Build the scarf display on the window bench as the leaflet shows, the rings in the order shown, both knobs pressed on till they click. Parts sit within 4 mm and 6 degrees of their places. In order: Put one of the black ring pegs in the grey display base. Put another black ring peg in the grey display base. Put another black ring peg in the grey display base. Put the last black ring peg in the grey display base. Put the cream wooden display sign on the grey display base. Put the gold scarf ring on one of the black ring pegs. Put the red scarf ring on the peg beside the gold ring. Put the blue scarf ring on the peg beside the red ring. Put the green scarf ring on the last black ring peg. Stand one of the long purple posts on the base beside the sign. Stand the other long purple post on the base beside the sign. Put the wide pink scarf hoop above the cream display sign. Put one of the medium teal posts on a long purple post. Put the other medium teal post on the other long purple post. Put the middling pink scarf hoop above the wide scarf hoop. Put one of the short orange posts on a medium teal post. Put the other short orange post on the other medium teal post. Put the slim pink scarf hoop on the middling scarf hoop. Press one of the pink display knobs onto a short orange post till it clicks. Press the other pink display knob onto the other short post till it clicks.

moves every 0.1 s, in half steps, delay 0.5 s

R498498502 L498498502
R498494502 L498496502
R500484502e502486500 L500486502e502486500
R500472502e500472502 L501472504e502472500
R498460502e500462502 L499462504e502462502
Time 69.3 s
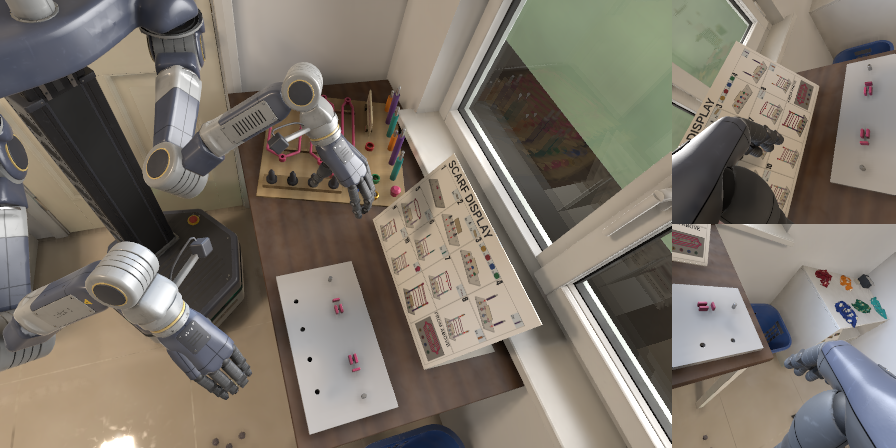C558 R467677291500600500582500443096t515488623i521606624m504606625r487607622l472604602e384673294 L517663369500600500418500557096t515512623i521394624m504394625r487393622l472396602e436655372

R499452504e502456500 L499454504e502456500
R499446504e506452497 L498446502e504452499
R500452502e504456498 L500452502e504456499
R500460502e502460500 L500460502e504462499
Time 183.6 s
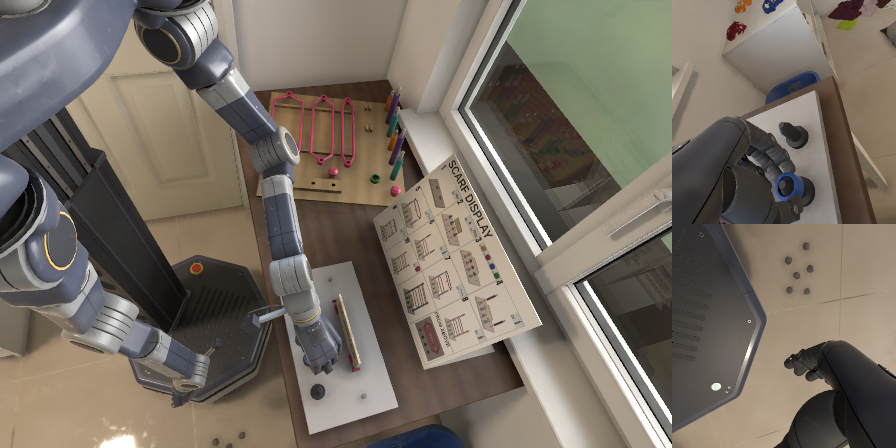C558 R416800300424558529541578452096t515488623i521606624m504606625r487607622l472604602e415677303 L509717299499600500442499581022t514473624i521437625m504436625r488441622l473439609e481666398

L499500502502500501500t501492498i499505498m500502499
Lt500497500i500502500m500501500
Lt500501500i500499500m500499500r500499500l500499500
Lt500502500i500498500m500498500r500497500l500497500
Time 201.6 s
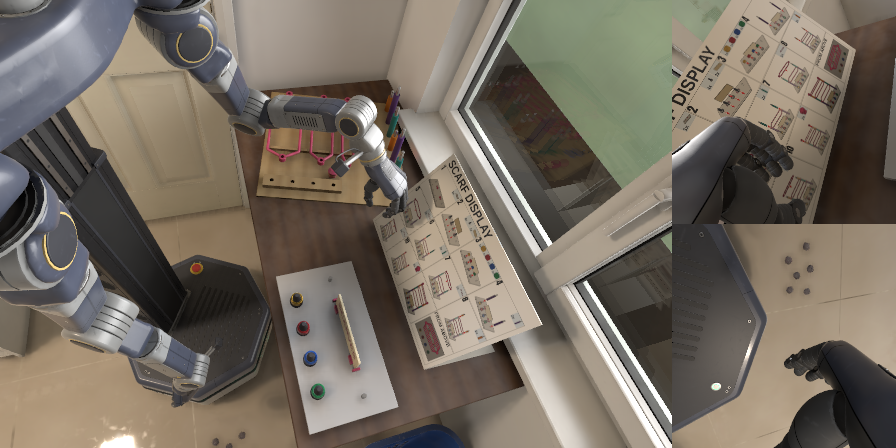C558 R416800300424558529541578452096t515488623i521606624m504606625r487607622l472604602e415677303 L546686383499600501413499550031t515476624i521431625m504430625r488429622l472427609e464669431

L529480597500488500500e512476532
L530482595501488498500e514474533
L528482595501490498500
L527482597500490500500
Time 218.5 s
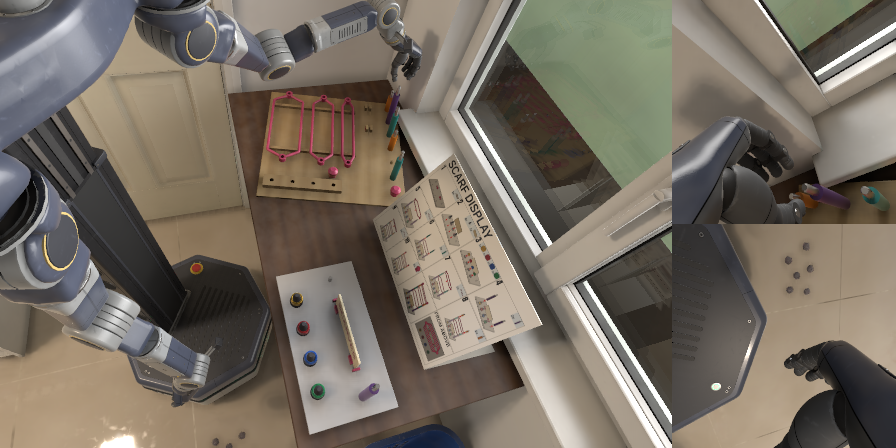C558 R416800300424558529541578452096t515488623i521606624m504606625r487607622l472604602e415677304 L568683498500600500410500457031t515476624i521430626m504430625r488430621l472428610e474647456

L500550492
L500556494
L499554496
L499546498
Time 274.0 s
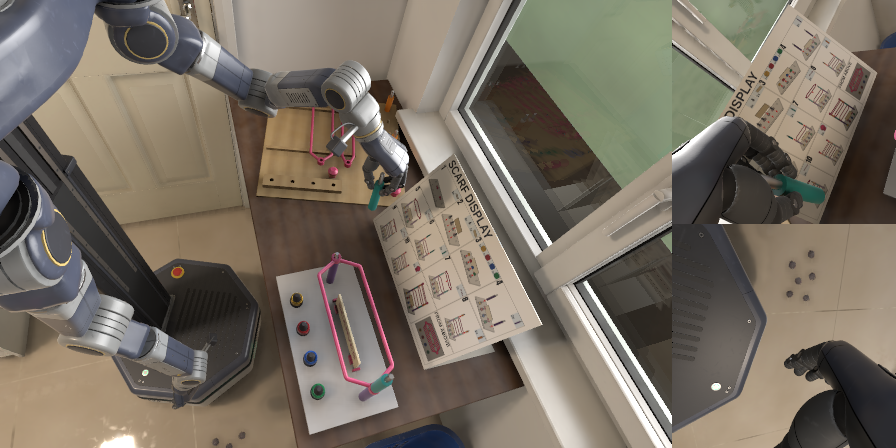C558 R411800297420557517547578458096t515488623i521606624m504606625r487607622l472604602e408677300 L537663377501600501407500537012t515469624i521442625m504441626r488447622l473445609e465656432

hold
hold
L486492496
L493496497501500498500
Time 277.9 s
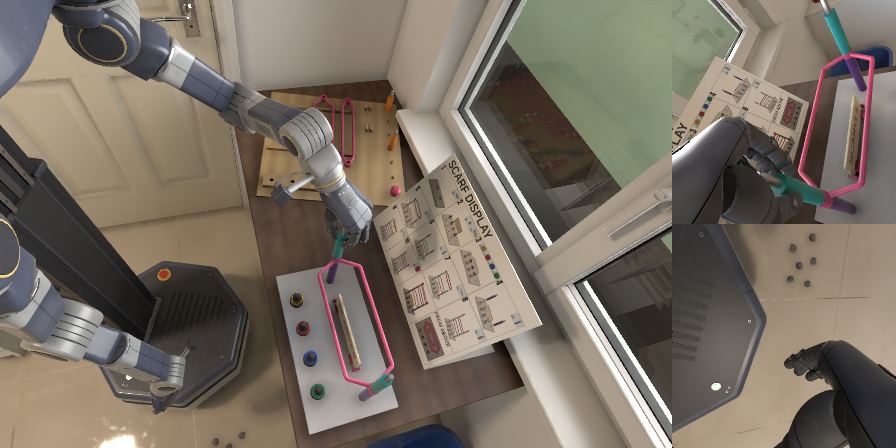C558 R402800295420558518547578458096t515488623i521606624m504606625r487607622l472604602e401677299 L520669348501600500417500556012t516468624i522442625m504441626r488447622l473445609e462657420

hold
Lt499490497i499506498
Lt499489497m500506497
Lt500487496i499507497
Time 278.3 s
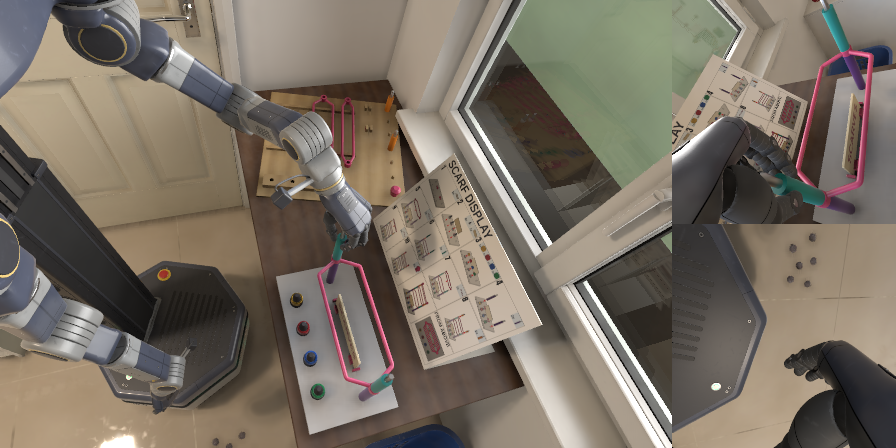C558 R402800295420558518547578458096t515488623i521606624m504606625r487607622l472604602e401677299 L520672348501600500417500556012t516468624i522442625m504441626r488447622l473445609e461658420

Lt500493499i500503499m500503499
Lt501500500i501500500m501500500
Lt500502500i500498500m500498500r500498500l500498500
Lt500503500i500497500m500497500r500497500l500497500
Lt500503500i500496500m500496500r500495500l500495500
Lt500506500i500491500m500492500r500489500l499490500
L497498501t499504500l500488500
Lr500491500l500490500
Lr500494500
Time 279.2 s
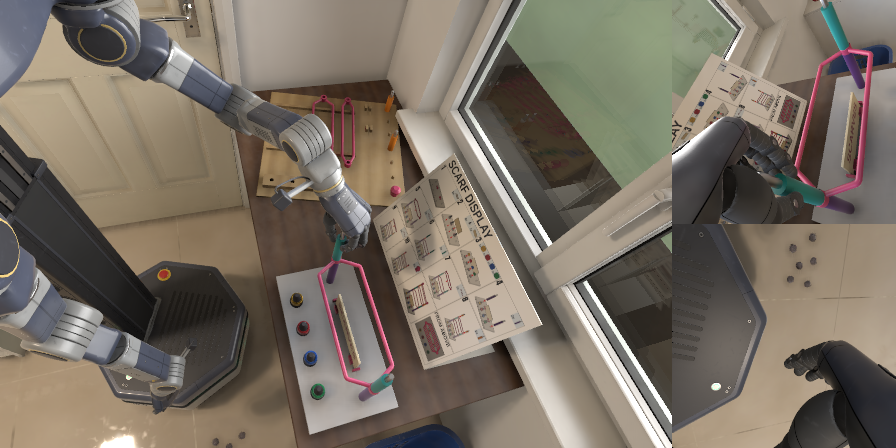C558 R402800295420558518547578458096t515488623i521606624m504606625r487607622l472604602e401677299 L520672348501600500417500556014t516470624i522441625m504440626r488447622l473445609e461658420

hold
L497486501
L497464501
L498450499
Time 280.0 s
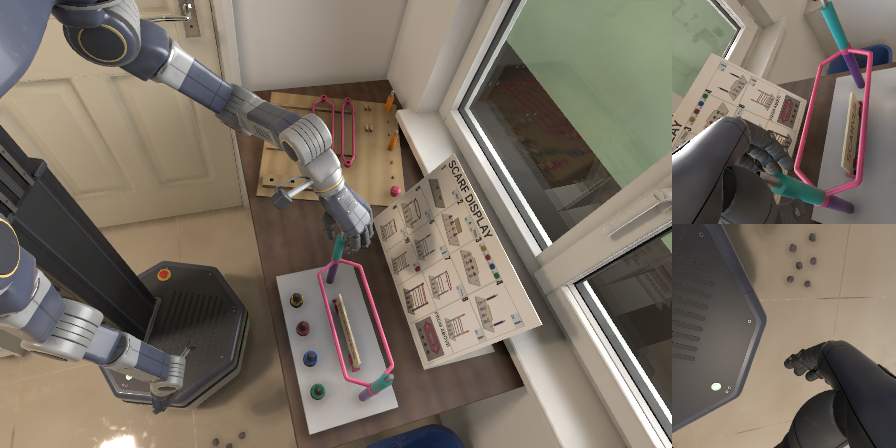C558 R402800295420558518547578458096t515488623i521606624m504606625r487607622l472604602e401677299 L520670348501600500417500556030t515476624i522431625m504431625r488431622l473429609e462657420

hold
L497496501
L497498501
hold
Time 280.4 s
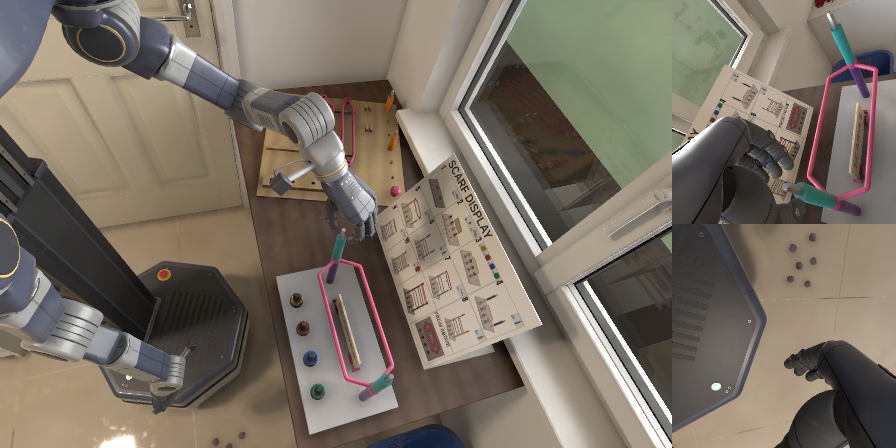C558 R402800295420558518547578458096t515488623i521606624m504606625r487607622l472604602e401677298 L520658348501600500417501556030t515476624i522431625m504431625r488431622l473429609e469650420

Lt500501501i499498501m500501499
Lt500508502i499489502m500509494r500505498l500501500
Lt500521502i497477502m501522478r501521485l503513495
Lt500530499i495470498m502522462r502527467l506528480
Lt500527497i495476496m502513463r502522454l506529463
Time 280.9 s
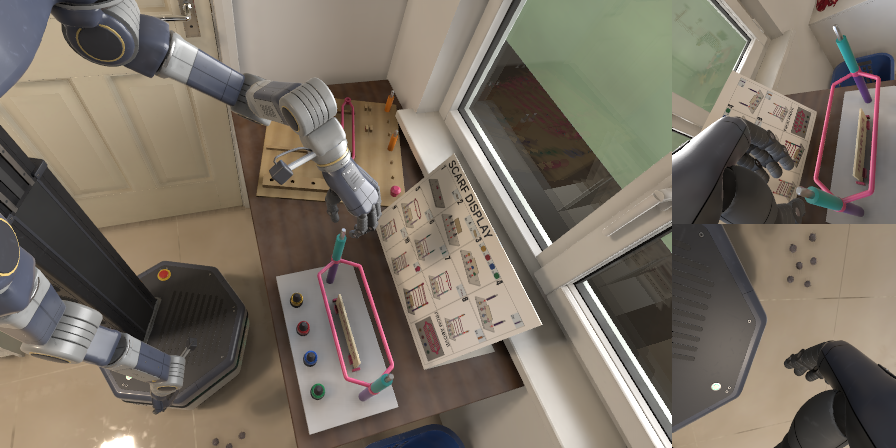C558 R402800295420558518547578458096t515488623i521606624m504606625r487607622l472604602e401677298 L520654348501600500417500556030t515476624i522431625m504431625r488431622l473429609e470649419

Lm501502476r501509466l502516460
Lt500507498m500501489l501504475
Lm500501494r500500495
hold
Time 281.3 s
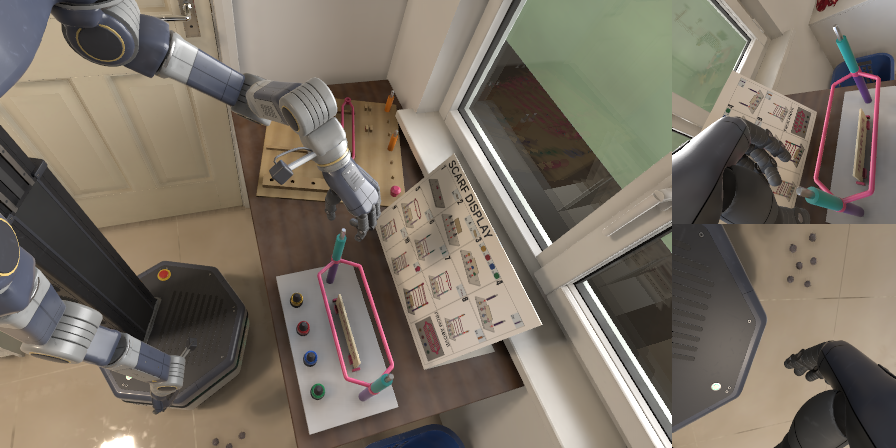C558 R402800295420558518547578458096t515488623i521606624m504606625r487607622l472604602e401677298 L520654348501600500417500556044t515490627i519413628m505448610r488446612l475438606e470649419

L497500501t500496501i500504501r500498496l500499496
L495508522500498500500t500486501i500515501
L492518549500494500500t500485500i500516498
L489528576500492500500t500488496i500513493r500500499
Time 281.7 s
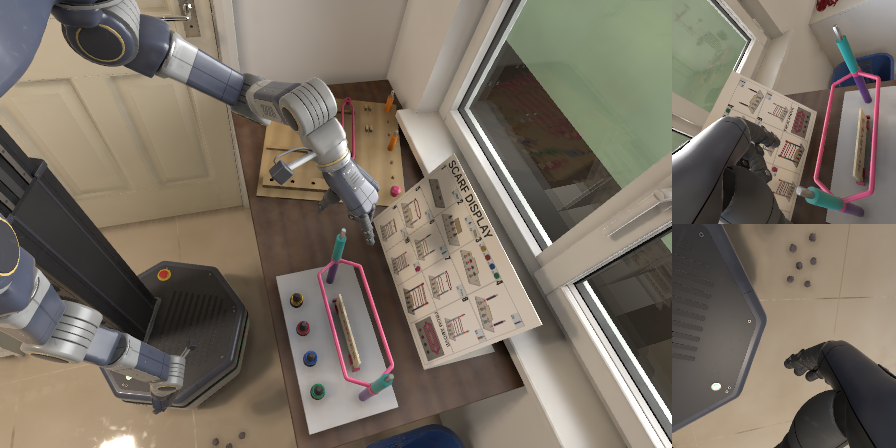C558 R402800295420558518547578458096t515488623i521606624m504606625r487607622l472604602e401677298 L520654348501600500417500556071t515511623i515395624m506456576r490461570l479462563e470649419

L487534595500490500500t500491491i501513483
L487538601500490500500t501489484i501511486
L485538600500488500500t501490486i501510491e421538536
L485538600500488500500t501489491i501510498e421534527
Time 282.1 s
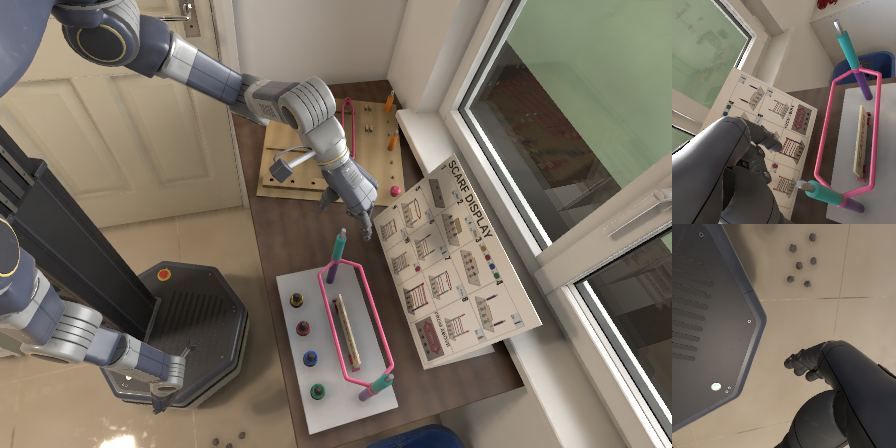C558 R402800294420558518547578458096t515488623i521606624m504606625r487607622l472604602e401677298 L520656351501600500417500555056t515502625i515406625m506456575r490460567l479461560e469650420

L488538599500488500500t500490497i501511500e422534514
L486540598502486501500t501488499i501505500e427530503
L485538600502486501500i501504500
L487538601500486500500t500503500i500502499m500500499
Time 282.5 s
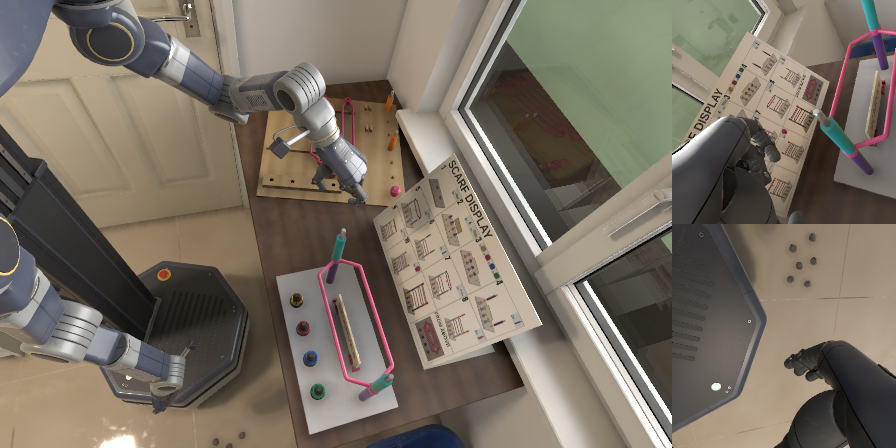C558 R402800295420558518547578458096t515488623i521606624m504606625r487607622l472604602e401677297 L517665375501600500412501547030t516485609i516425608m506456575r490460566l479461559e450661431

L488538599500486500500i500501500m500500499
L486538598502486501500t501500500i500501500m500500501
L485538600502486501500t500497500m500500501
L487540601500486500500t500496500
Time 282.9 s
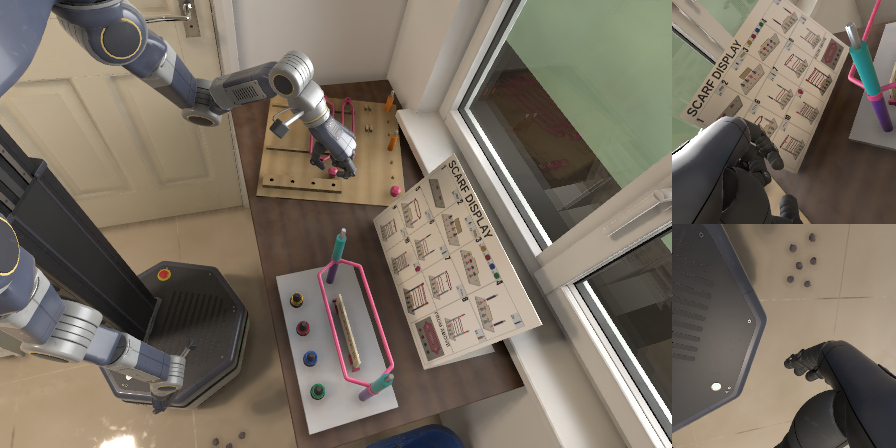C558 R402800295420558518547578458096t515488623i521606624m504606625r487607622l472604602e401677298 L514673395501600500408501539014t517474606i518433608m506456574r490460566l479461559e436667433

L488538599500486500500t500499500i500501500e476502500
L488538599502486501500t500497499i500504499m500500498r500500499l500500499
L487538601502486501500t500498500i500501500m500500499r501500500l500501500
L485538600500486500500t500499500i500499500m500500501r500500501
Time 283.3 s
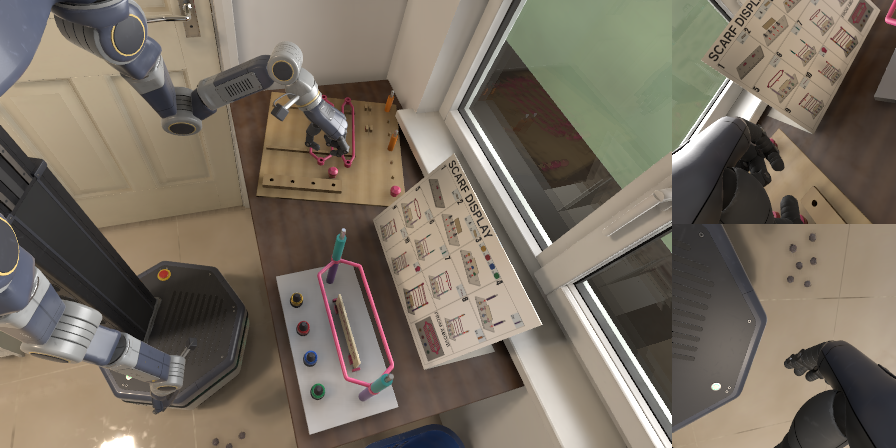C558 R402800295420558518547578458096t515488623i521606624m504606625r487607622l472604602e401677298 L511683420500600500404501528013t518474607i518435608m506457575r490460566l479461559e421672428

L486538598500486500500t500499500m500500501r500500501
L488538599503488499500
L487538601503488499500
L487544597500488500500e499486532
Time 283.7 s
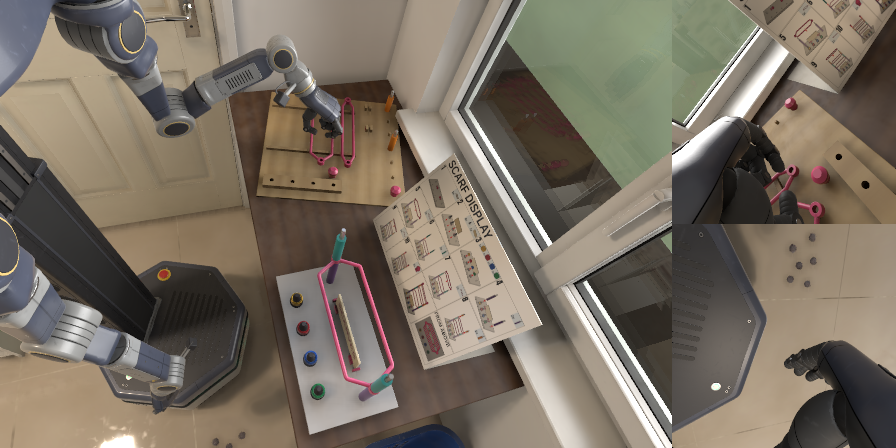C558 R402800295420558518547578458096t515488623i521606624m504606625r487607622l472604602e401677298 L509691440500600500402500518010t517472606i518437608m506457573r490460566l478461559e418673428

L486552588500488500500e500486530
L488558562e502492516
L494558530503496499500e502498501
Re501500498 L499538508503496499500
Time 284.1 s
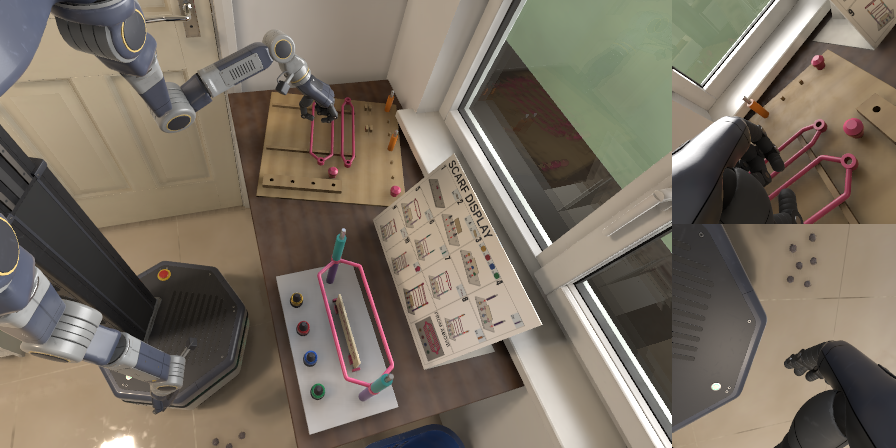C558 R402800295420558518547578458096t515488623i521606624m504606625r487607622l472604602e401677298 L506701466500600500400500507009t517470606i518436608m506457574r490460566l478461559e417671432

L498512499
hold
hold
L499498497
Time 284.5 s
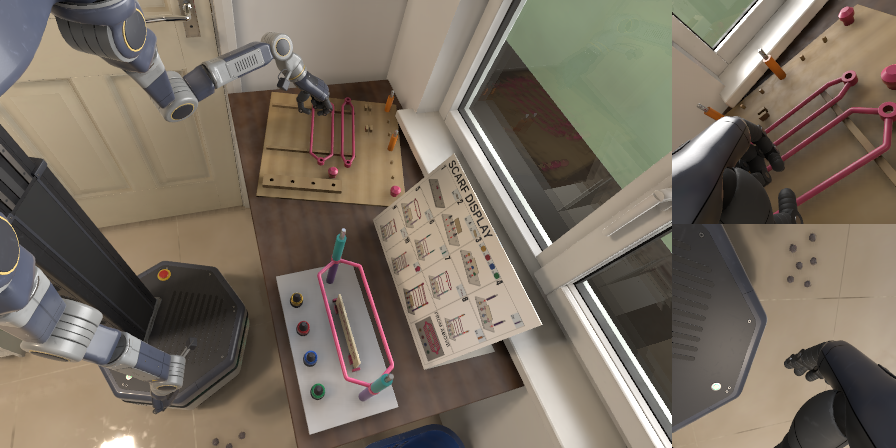C558 R402800295420558518547578458096t515488623i521606624m504606625r487607622l472604602e401677298 L504713480500600499400500502009t517470606i518436608m506457574r490460566l478461559e417669437

hold
hold
L500498496
hold
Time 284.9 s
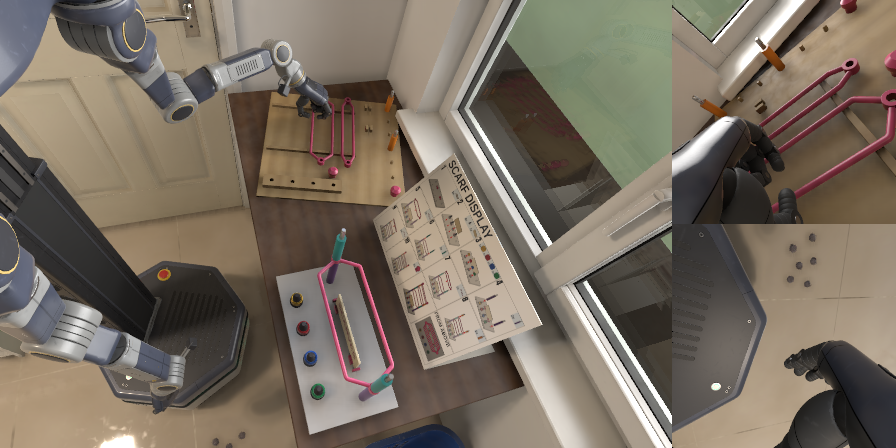C558 R402800295420558518547578458096t515488623i521606624m504606625r487607622l472604602e401677298 L504716480500600500400500500009t517470606i518436608m506457574r490460566l478461559e417669436

hold
L496516500
L495534502
L497540501
L497536501
L498526499
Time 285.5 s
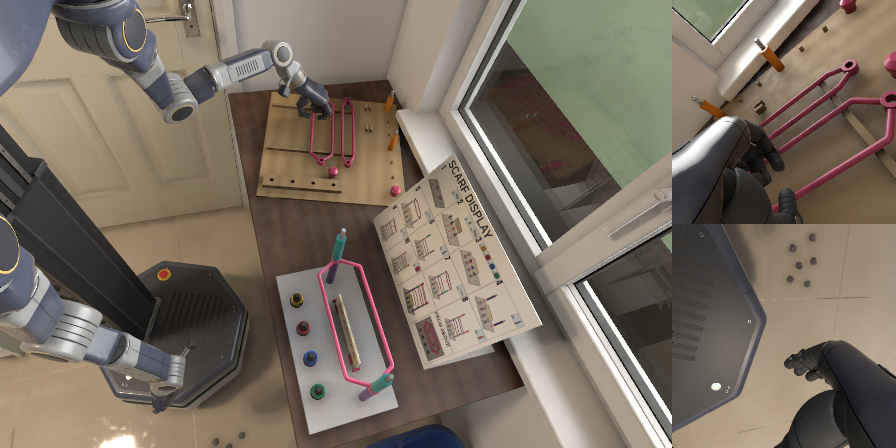C558 R402800295420558518547578458096t515488623i521606624m504606625r487607622l472604602e401677298 L504716480500600500400500500009t517470606i518436608m506457574r490460566l478461559e417669436

L498514499
L498506499
hold
hold
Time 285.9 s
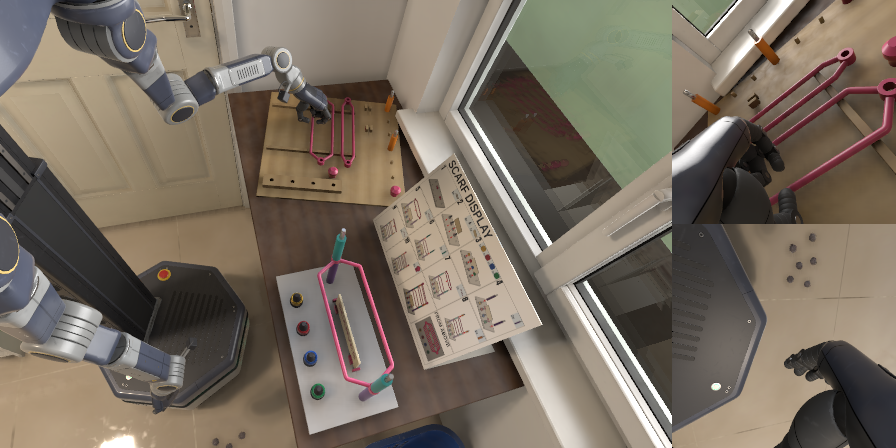C558 R402800295420558518547578458096t515488623i521606624m504606625r487607622l472604602e401677298 L504722480500600500400500501009t517470606i518436608m506457574r490460566l478461559e418669436

Lt500496500i500504500
Lt500495500i500505500
Li500505500
Li500505500
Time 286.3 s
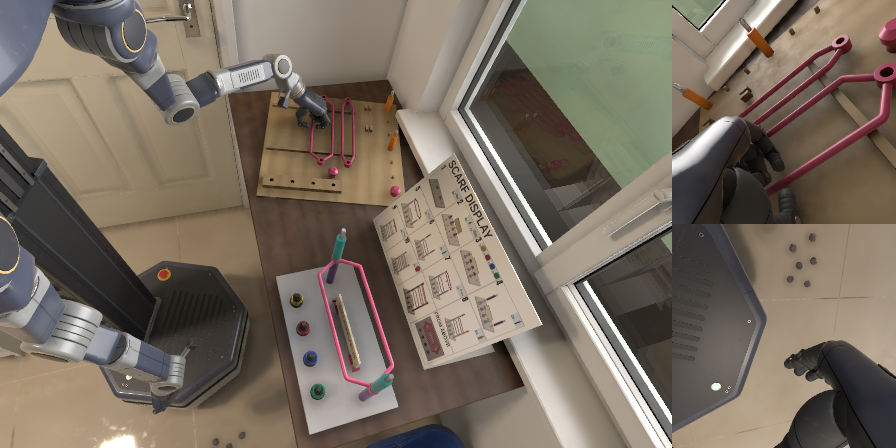C558 R402800295420558518547578458096t515488623i521606624m504606625r487607622l472604602e401677298 L504727481500600500400500501009t517470606i518436608m506457574r490460566l478461559e418669435

Li500505500
Lt500499500i501505500
Lt500498500i501505499
Lt500497500i501505499
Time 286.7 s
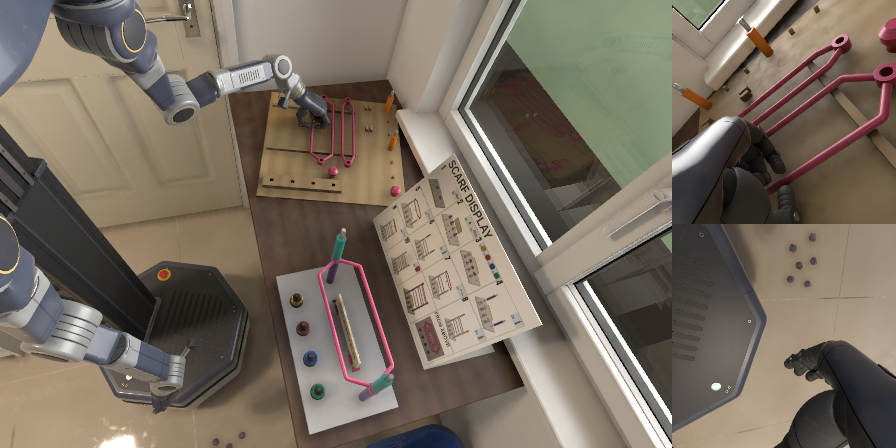C558 R402800295420558518547578458096t515488623i521606624m504606625r487607622l472604602e401677298 L504727481500600500400500501003t517466606i518439608m506457574r490460566l478461559e418669435

Lt500500499i500502499
Lt501497497i501504497m500500498r500500498l501499499
Lt501493496i501507495m500500497r500500497l501499497
Lt501492496i501507495m500500497r500500497
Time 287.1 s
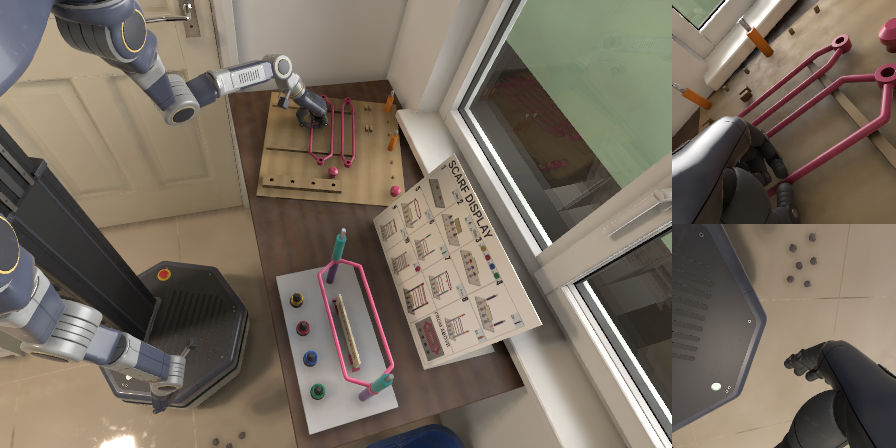C558 R402800295420558518547578458096t515488623i521606624m504606625r487607622l472604602e401677298 L504727481500600500400500500000t517465606i519445608m506457574r490460566l478461559e418669435

Lt501491496i501508496m500500497r500500497l501500497
Lm500500497r500500497
Lm500500497r500500497l500500498
Li502508495m500500497r500500497l500500498
hold
Lm500500497r500499497l500499498
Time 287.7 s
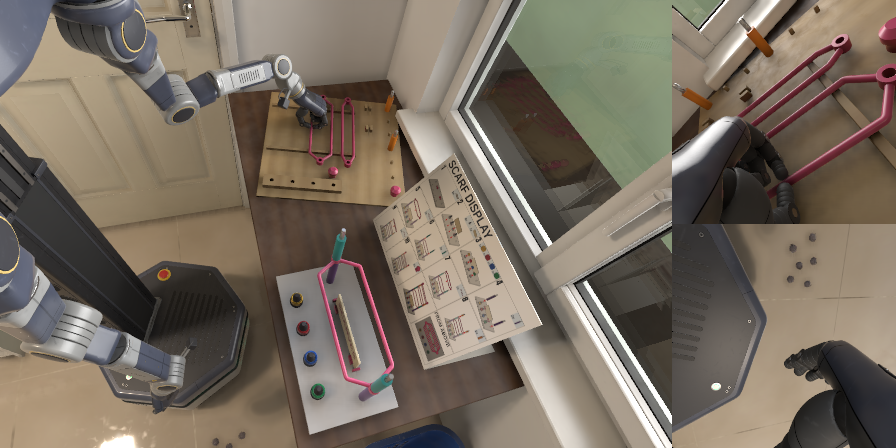C558 R402800295420558518547578458096t515488623i521606624m504606625r487607622l472604602e401677298 L504727481500600500400500500000t517465606i519446608m506457571r490460563l479460557e418669435

hold
hold
Lm500499498r500499499l500499499
L496498498
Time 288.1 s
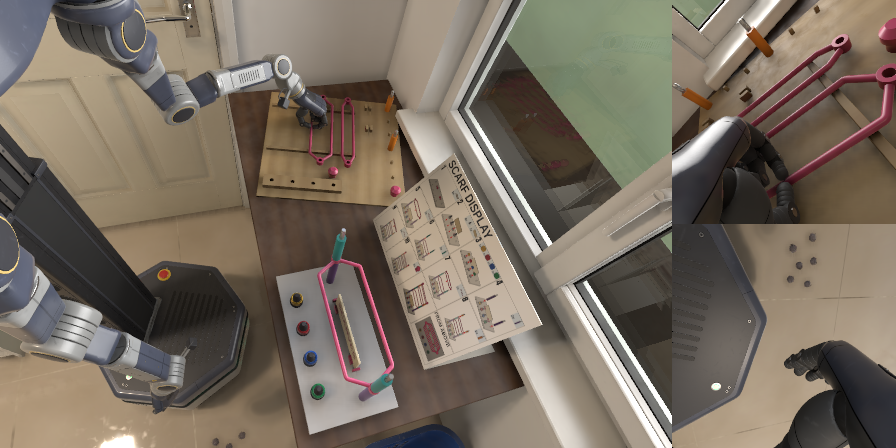C558 R402800295420558518547578458096t515488623i521606624m504606625r487607622l472604602e401677298 L504727481500600500400500500000t518464606i519446608m506457568r490460560l479460554e418669435

hold
Lm500499499r499499499l500499499
hold
hold
L498494499
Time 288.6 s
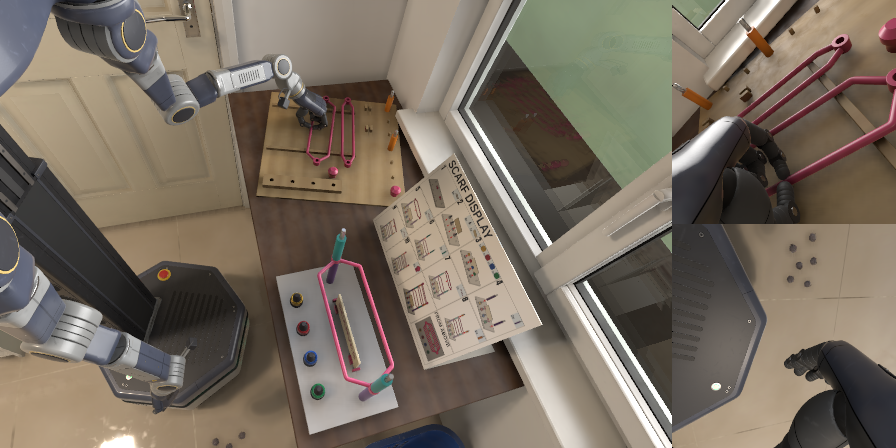C558 R402800295420558518547578458096t515488623i521606624m504606625r487607622l472604602e401677298 L504727481500600500400500500000t518464606i520446608m506456563r490459557l478459552e418670435

L498490499
L497486501
L498480499
L498468499
L498456499
L498440499
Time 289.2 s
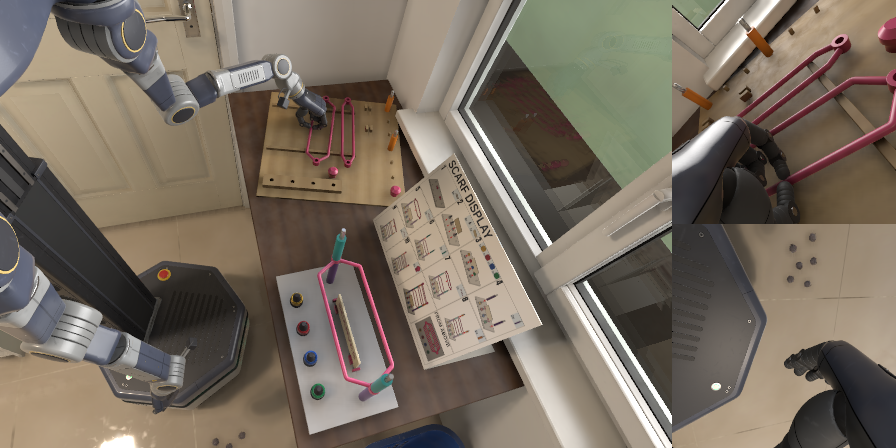C558 R402800295420558518547578458096t515488623i521606624m504606625r487607622l472604602e401677298 L503727481500600500400500501000t518464606i520446608m506455563r490458556l478458551e418670435

L499432497
L499454497
L498484499
hold
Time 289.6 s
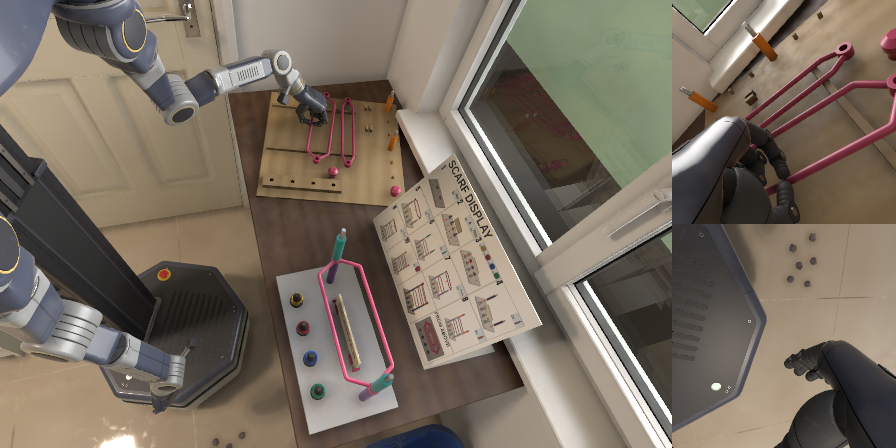C558 R402800295420558518547578458096t515488623i521606624m504606625r487607622l472604602e401677298 L503722481500600500400500500000t518464606i520446608m506455563r490458556l478458551e418670435

L498498499498502499500
hold
L498498499500500500500
hold
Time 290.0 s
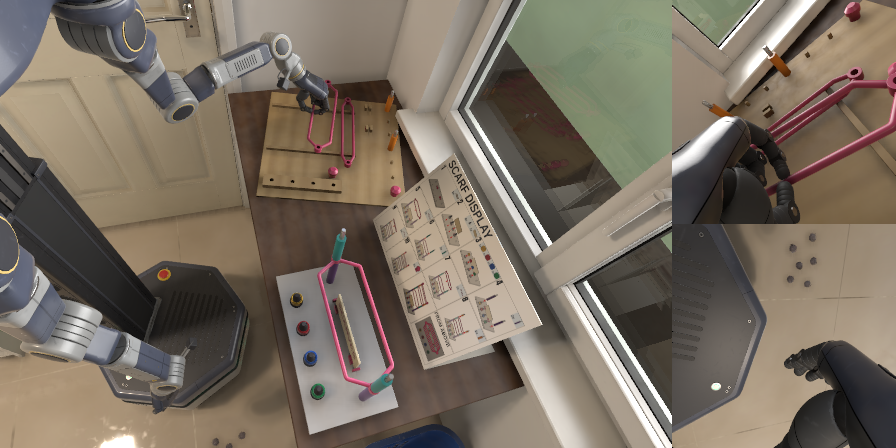C558 R402800295420558518547578458096t515488623i521606624m504606625r487607622l472604602e401677298 L503710481500600500400500500000t518464606i520446608m506455563r490458556l478458551e417669436

L497492497
L499470487e493500501
L501448472500498500500e492500499
L503438447501496498500e494508484
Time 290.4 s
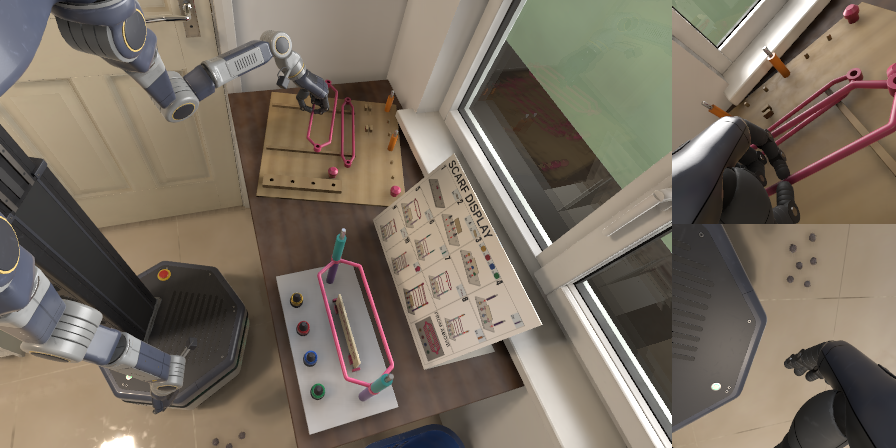C558 R402800295420558518547578458096t515488623i521606624m504606625r487607622l472604602e401677298 L503710481500600500400500501000t518464606i520446608m506455563r490458556l478458551e418669437

L506440422501496498500
L508444410498494499500
L508448405498494499500
L508452405500496500500
